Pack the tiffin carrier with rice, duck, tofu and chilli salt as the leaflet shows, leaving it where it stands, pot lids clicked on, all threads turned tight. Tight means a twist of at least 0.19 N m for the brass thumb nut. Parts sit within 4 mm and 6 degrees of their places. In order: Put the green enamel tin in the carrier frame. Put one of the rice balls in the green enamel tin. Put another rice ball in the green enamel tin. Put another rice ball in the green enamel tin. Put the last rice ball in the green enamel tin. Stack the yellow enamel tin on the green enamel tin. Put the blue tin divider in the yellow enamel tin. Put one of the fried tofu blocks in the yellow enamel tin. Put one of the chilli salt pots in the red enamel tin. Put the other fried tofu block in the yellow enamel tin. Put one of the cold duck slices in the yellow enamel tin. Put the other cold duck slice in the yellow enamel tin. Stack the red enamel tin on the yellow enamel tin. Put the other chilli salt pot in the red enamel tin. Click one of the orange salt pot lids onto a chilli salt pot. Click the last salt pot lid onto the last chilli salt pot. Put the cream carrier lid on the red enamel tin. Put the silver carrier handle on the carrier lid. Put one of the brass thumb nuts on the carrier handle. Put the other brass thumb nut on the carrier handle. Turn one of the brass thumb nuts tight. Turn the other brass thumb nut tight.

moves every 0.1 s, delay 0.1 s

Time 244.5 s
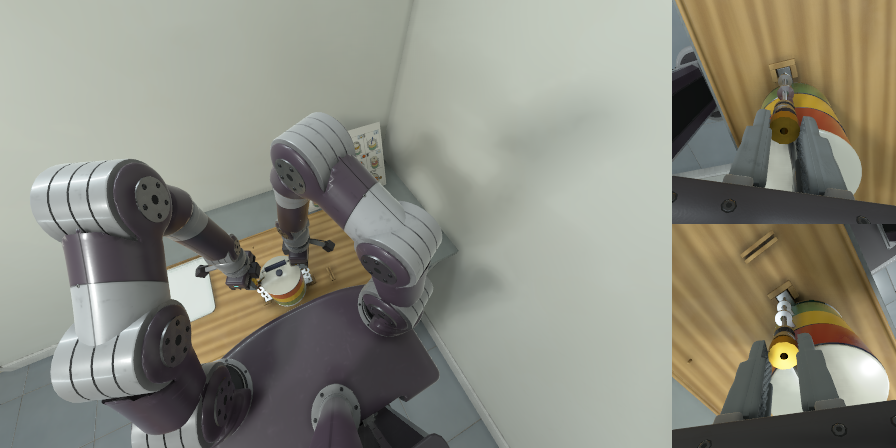C558 R473678323500600500483500401027e492554309 L436676306501600500519500598025e437552288

R500500499500471500500 L500499500500470501500
R501500499500450500500 L501499499500450501500
R501499499500446500500 L501499499500446501500
R500499499501446500500 L500499499500445501500
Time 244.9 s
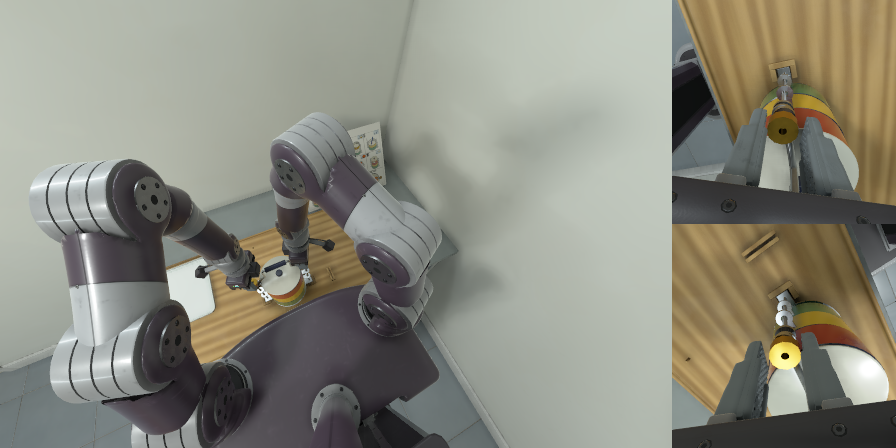C558 R474678323500600500524500403031e492554308 L436676306500600500478500598031e438552288

R500499499501445500500 L500500499500445500500
R501499499500446500500 L500500499500446500500
R501499499500453500484 L500499500500453501484
R501499499500490500500 L501499500500490500500
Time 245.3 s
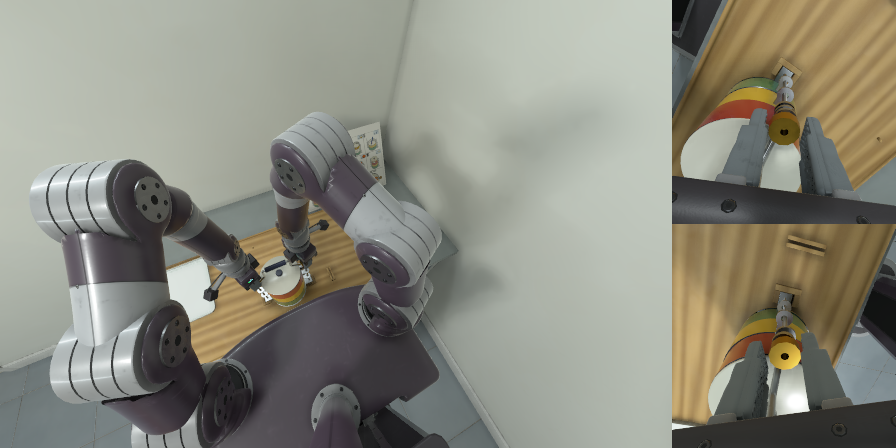C558 R473678323500600500586500449031e492554309 L436676306500600500415500552031e437552288

R500499499500531500500 L501499499500531500500
R500499499500551500500 L501499499501551500500
R500499499500554500500 L501499499500555499500
R500499499500555500500 L501499499500555499500
